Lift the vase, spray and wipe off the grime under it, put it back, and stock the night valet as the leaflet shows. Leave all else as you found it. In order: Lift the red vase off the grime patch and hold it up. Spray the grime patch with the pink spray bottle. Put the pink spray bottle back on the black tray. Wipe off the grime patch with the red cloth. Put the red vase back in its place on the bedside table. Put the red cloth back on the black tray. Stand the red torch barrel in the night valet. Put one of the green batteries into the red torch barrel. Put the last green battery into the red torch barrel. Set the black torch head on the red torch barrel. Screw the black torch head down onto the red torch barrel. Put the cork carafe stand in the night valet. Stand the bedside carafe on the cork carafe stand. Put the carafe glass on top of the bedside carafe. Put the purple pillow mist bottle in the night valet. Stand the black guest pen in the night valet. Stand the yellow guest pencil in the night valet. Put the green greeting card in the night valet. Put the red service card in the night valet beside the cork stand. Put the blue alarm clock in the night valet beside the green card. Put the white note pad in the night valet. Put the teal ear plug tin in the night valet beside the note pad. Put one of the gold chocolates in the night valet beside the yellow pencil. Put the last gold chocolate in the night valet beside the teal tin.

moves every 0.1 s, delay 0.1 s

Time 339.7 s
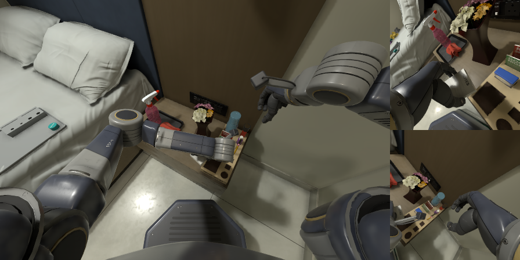C554 R548580326500600500514500599035t515521625i523572626m506572626r490540566l479540559e616543271 L503650326505600500570497429065t516494625i524413626m506414625r490457556l478458551e442584315 E500554

L532535500500484499500
L526535500500487499500
L518534500500491499500
L509523500500495499500
L503509500
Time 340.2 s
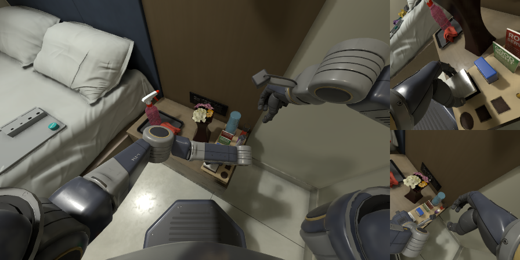C554 R548580326499600499514501599035t515521625i523572626m506572626r490540566l479540559e616544270 L517670325505600500585496448065t516494625i524413626m506414625r490457556l478458551e464593306 E500554

L500502500
hold
hold
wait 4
R498499499
L499499500
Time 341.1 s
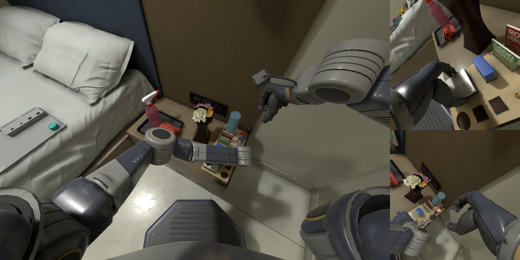C554 R548580326499600499514501599035t515521625i523572626m506572626r490540566l479540559e616544270 L518671325506600501586495449065t516494625i524413626m506414625r490457556l478458551e466594305 E500554

hold
L500499500
hold
hold
L500501500501500499500t500482499i499509500m500509499
